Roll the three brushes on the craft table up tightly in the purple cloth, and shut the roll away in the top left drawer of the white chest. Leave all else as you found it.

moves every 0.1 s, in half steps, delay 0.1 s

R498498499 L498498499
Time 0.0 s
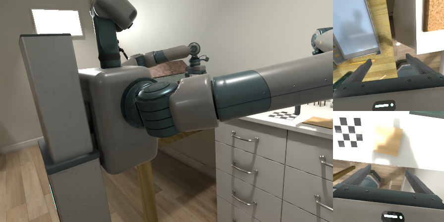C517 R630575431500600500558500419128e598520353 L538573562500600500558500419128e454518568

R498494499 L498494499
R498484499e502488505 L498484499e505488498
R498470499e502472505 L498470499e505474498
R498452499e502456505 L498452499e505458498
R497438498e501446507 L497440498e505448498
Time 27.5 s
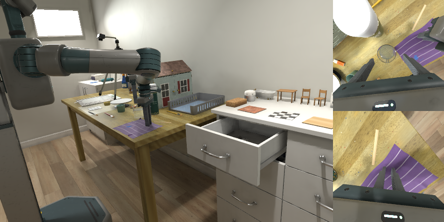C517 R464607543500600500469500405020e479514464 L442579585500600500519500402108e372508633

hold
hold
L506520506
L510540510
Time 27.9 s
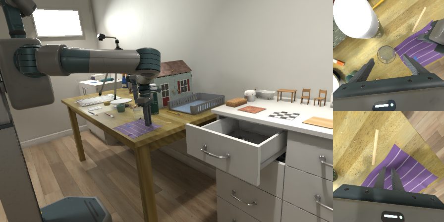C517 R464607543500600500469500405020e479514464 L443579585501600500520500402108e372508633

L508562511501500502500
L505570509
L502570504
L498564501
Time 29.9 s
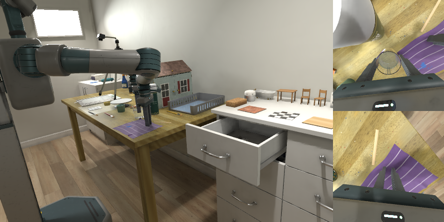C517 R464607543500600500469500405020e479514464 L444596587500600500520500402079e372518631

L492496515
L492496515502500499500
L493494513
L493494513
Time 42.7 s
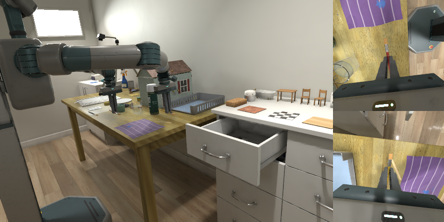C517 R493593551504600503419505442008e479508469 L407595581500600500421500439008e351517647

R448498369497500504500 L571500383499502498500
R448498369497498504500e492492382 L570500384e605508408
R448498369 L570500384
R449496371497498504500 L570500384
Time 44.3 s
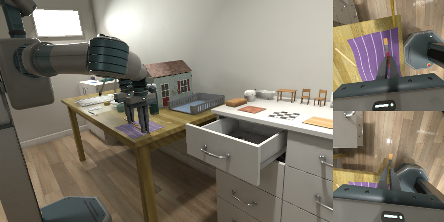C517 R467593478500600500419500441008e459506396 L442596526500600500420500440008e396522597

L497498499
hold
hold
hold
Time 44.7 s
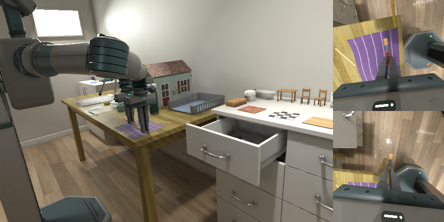C517 R467593478500600500419500441008e459506396 L442596525500600500420500440008e396522597

R497498504 L496498502
hold
hold
L496498502
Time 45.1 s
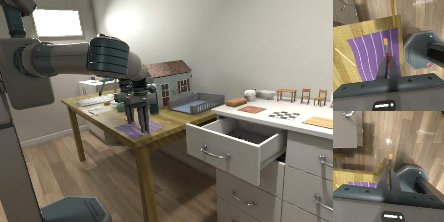C517 R467593478500600500419500441008e459506396 L442596525500600500420500440008e396522597

hold
hold
L498514501
L499528503e500512496
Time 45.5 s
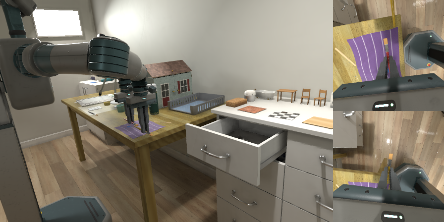C517 R467593478500600500419500441008e459506396 L442596526500600500420500440008e396522597

Re503492501 L500542504
L502544504
L499540503
L498536501
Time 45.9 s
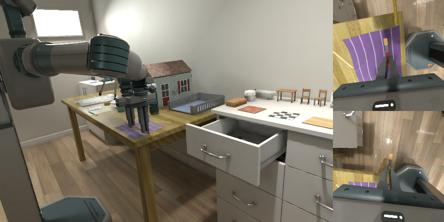C517 R467593478500600500419500441008e460505396 L442603526500600500420500440008e396525596

R497496499 L497524499
hold
L498502501
hold
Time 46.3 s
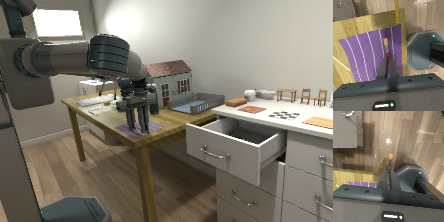C517 R467593478500600500419500441008e460505396 L442606526500600500420500440008e395527596

hold
R489500526 L498498501500500500510
R481500549 L497494499500500500507
R481500549 L497470499
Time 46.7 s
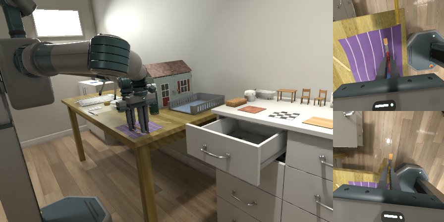C517 R465593481500600500419500441008e462505399 L442606526500600500420500440015e395527596

R486500537 L494446506
R479500554 L477428526
R468502585502498499500 L454432549
R458504617 L432452577
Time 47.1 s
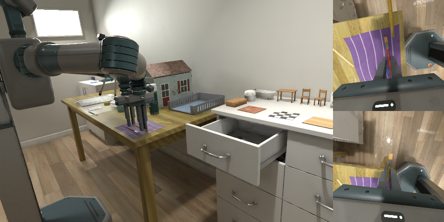C517 R463593488500600500419500441008e465505404 L441598528500600500420500440015e395524598

R455506633e560510643 L419474595498498501500e443482605
R452506636e553510651 L410490604
R452506632e543508649 L407496606499496503500
R456510621 L406498604
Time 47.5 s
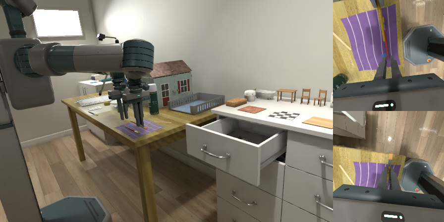C517 R456594510500600500420500440008e475507426 L428594543501600500420501440015e387520614

R461518605 L406500604501496502500
R471532574 L404500605
R481544544 L404500605
R491552521 L406500604501498502500
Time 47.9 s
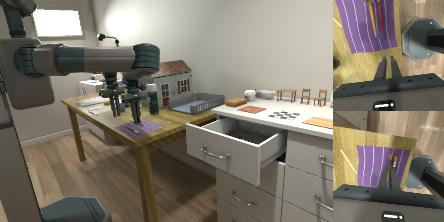C517 R450598526500600500420500440008e479510447 L413594561501600500421500438015e372519631

R495552507 L406500604501496502500
R498536501 L407500606
L407500606e368486575
L407500606501498502500e362480569
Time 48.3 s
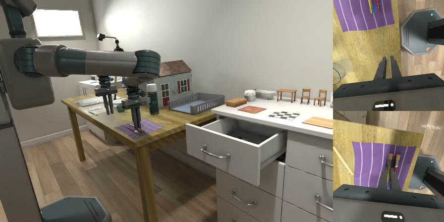C517 R450606527500600500420500440008e478516451 L396594580501600500422500437015e347518649

L407498606501496502500
R499500498 L406498604
L408498603
L406498604500498500500
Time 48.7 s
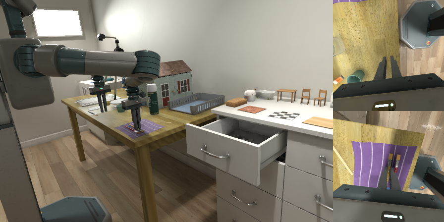C517 R450606527500600500420500440008e478516450 L383594595500600500423500436015e329515656

L409498605500496500500
L407500606
L408500603
L408500603501498502500
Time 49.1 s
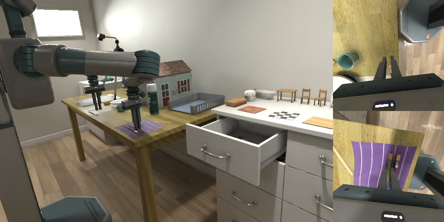C517 R450606527500600500420500440008e478516450 L368594613501600499424500434015e302513661

L410498600501496502500e365476485
L422498587
L437498570
L462498543
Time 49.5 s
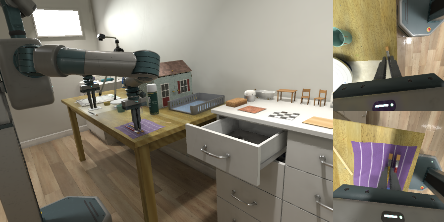C517 R450606527500600500420500440008e478516450 L352594630500600499426500433015e274509658

hold
hold
hold
hold
hold
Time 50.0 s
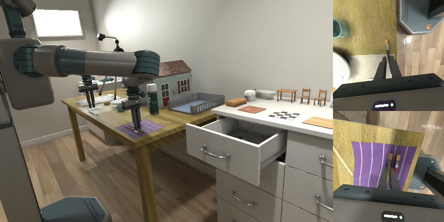C517 R450607527500600500420500440008e478516450 L350594633500600500426500433015e271508657

hold
L501498497
hold
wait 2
R501498497500500500510 L498516496500500500517
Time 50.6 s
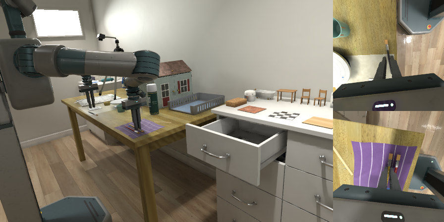C517 R450606527500600500420500440008e478516450 L350594633500600500426500433015e271508657

R501494497500500500507 L495532496
R501470497 L495546496
R501444493e502466492 L496548497502498499500
R511428465e500454457 L499546498
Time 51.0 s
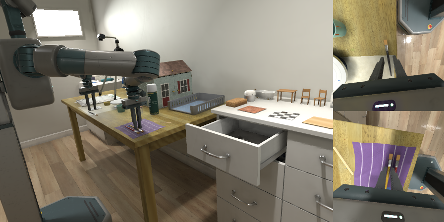C517 R450604527500600500420500440015e478516450 L350600632499600500426499433032e272510657

R521430430e493454418 L499540498
R535450395e482464381 L499528498
R540472375e470476362
R544488366e459484354
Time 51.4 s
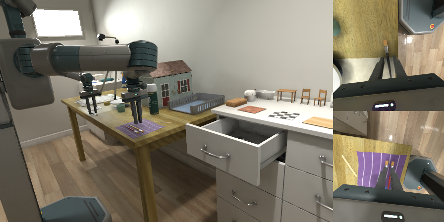C517 R454594516500600501420501440015e478508439 L350606633500600500426500432032e273513657

R547492362
R547494362
R546494365497502499500
R538496380 L499498498
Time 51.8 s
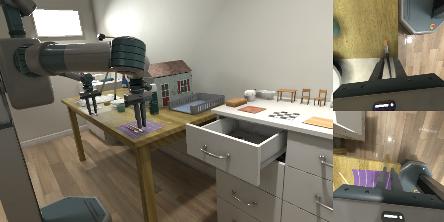C517 R462593494500600501420500440015e470506414 L350606632500600500426500432032e273513657

R531496404
R518498440
R509498470
hold
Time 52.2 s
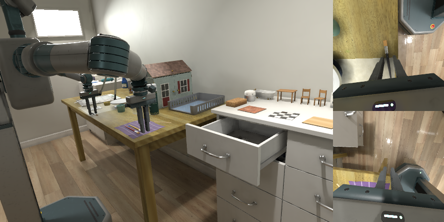C517 R467593479500600500420500441015e460505396 L350606632500600500426500432032e273513657

R499498498500500500500
hold
hold
L499498498500500500468
R499498498
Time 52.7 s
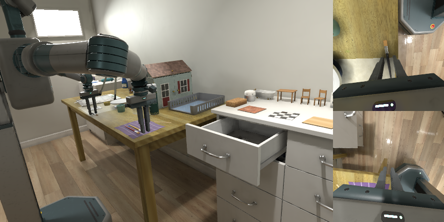C517 R467592478500600500420500441015e459505396 L350606632500600500426500432032e273513657

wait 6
L498500501
hold
hold
L497498499
hold
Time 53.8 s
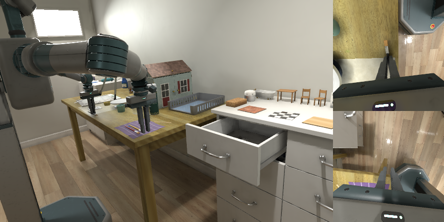C517 R467592478500600500420500441015e459505396 L350607633500600500426500432008e273513657

hold
L497472499
L503446496
L522428477499502498500
L545430453
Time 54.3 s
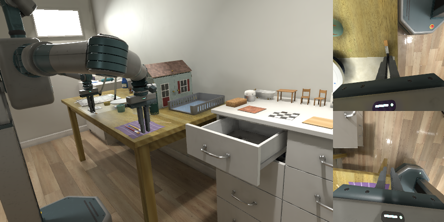C517 R467592478500600500420500441015e459505396 L350602632500600500426500432008e272512657

L571452428
L588474415500502500500e637502520
Re501494502 L594492405500504500500e657508514
L596496404e663512504
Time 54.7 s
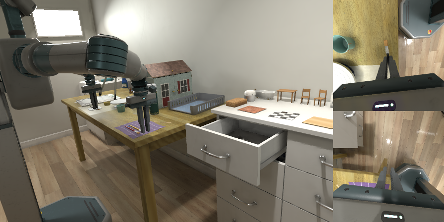C517 R467593478500600500420500441015e459505396 L362594621500600500425500433008e285511660

L597498401500504500500
L597498401
L597498401
L597500401499502498500
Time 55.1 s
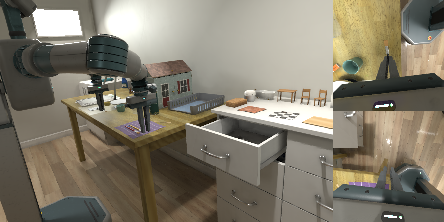C517 R467592478500600500420500441015e459505396 L378594605500600500424500435008e311513660

L597500401499504498500
L597500401
L598498403499504498500e637508443
L598498403
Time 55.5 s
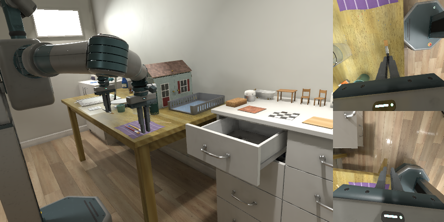C517 R467593478500600500420500441015e459505396 L395594589500600500423500436008e337516654

L598498403499502498500
L598500403499502498500
L598500403499504498500
L598498403
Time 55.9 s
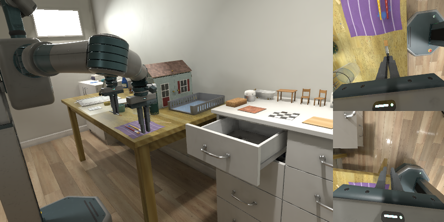C517 R467593478500600500420500441015e459505396 L411595573500600500422500437008e359517642

L595498402499504498500
L595498402
L596498404e590504400
L596498404501502497500e585498396
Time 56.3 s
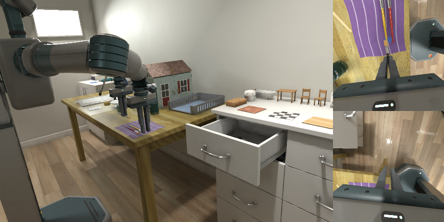C517 R467593478500600500420500441015e459505396 L430595555499600500421499439008e380519623

L596498404501504497500e581496389
L594500405
L589506412
L577514423498502496500
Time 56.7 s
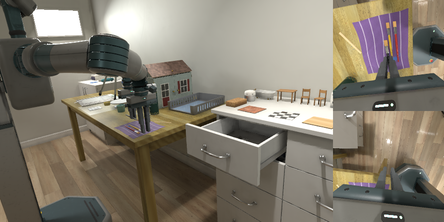C517 R467593478500600500420500441015e459504396 L444595541499600500420499440008e390519609

L553528447
L531542470
L514552488
L504552495
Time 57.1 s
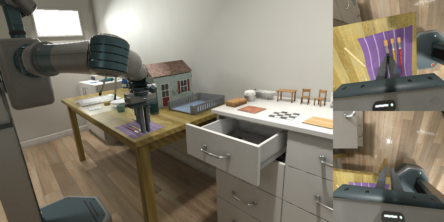C517 R467593478500600500420500441015e460504396 L454601532500600499420500441008e396523595

L500536500
L498518501
hold
hold
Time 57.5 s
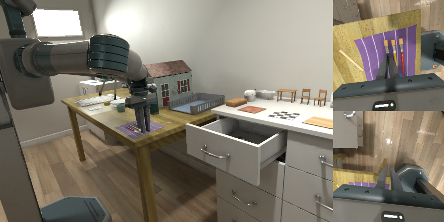C517 R467593478500600500420500441015e460504396 L454606532500600499419500441008e396526595

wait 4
L496496502
hold
hold
hold
L497498499500500500510
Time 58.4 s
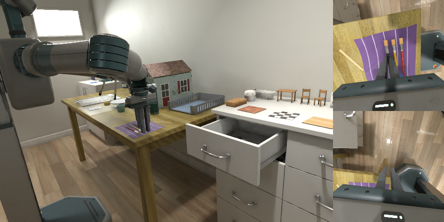C517 R467593478500600500420500441015e460504396 L454606533501600499420500441008e396526595

L497498499500500500508
hold
hold
L496494500
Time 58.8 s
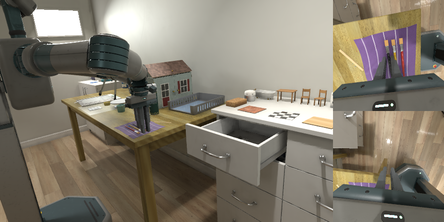C517 R467593478500600500420500441015e460504396 L454606532500600499420500441016e396526595

L491474500
L482456500
L463456499501500502500e497474520
L449472498e495480521
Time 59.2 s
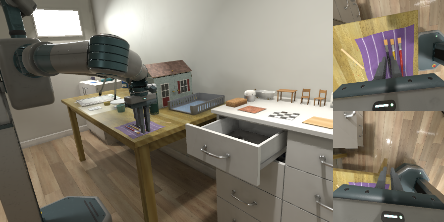C517 R467593478500600500420500441015e460504396 L451601532500600499420500441016e396523597

L456486498e495488516
L472494499e498498505
hold
hold
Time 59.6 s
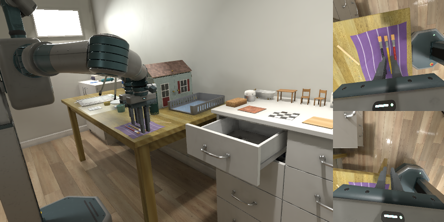C517 R467593478500600500420500441015e460504396 L446599532500600500420500441016e395522599

hold
L497498499500500500540
L498498501500500500540
L498498501500500500540
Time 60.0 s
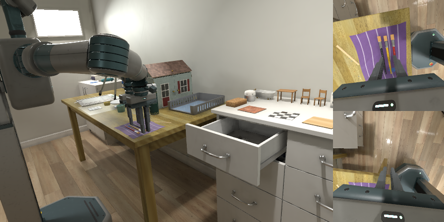C517 R467593478500600500420500441015e460504396 L446599532499600500420500441049e395522599

L498498501500500500529
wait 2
L497500499
L497512499
L497528499501500497500
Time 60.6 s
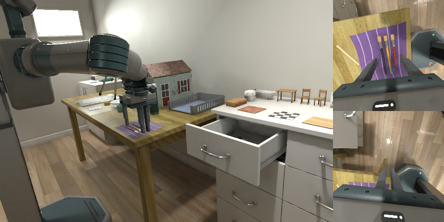C517 R467593478500600500420500441015e460504396 L446600532499600500420499441085e395522599

L498538501
L498538501
L498526501
hold
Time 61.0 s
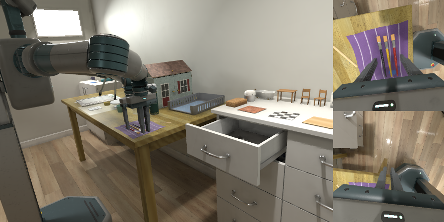C517 R467593478500600500420500441015e460504396 L446606532500600500420500441085e395526598

hold
hold
hold
L498498501500500500460
L498498501500500500460
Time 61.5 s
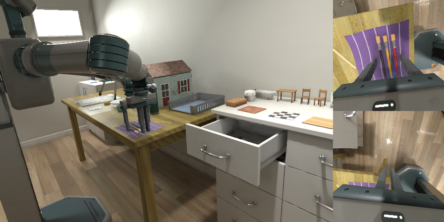C517 R467593478500600500420500441015e460504396 L446607532500600500420500441085e394526598

L498498501500500500460
L497498499500500500476
hold
hold
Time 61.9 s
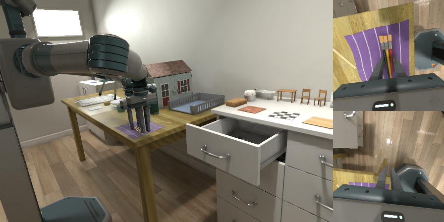C517 R467593478500600500420500441015e460504396 L446607532500600500420500441032e395526598

hold
hold
R498498501500500500511 L498498501499500498505
hold
hold
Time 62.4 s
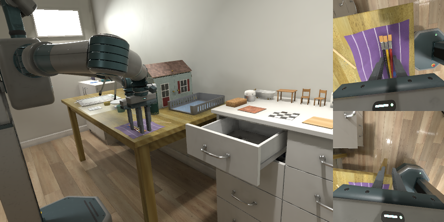C517 R467593478500600500420500441026e460504396 L446607532500600500420500441037e394526598

L498498501500500500500
R489500508 L497484499
R475504525 L496462500
R456510549 L481446508
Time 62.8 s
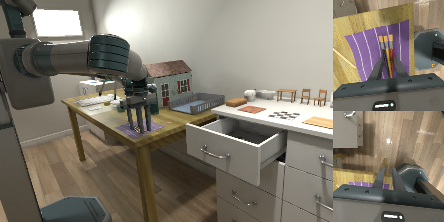C517 R467593479500600500420500441026e460504396 L446606532500600500420500441037e394526598

R437516570 L450446522
R427520584 L421460535
R418520589 L399478545e458488579
R426518582 L388494548e452496580
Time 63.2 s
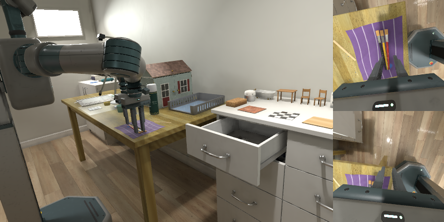C517 R457596490500600500420500441026e466506407 L438598535501600500420501441037e392522604

R436516568 L382502551
R455510547 L390504545499500503500
R473506526 L407506538
L434504526
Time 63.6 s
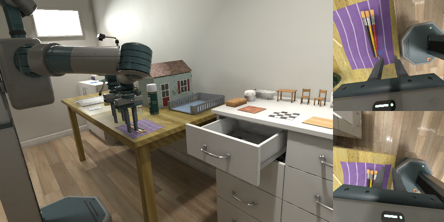C517 R447599501500600500420500441026e473510423 L419598544501600500420501441037e382522620

L462502513
R498498501
hold
hold
